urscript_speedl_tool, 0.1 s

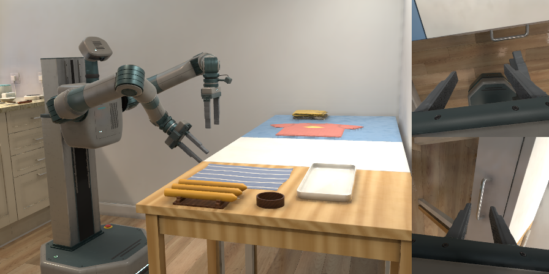R -30 423 1884, 72 64 -27, 60 -77 -22, 41. L 20 302 1989, 0 100 0, -34 0 -94, 105. Base. Camera 1183, -1 18 98, 100 3 0

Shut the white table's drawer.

halt
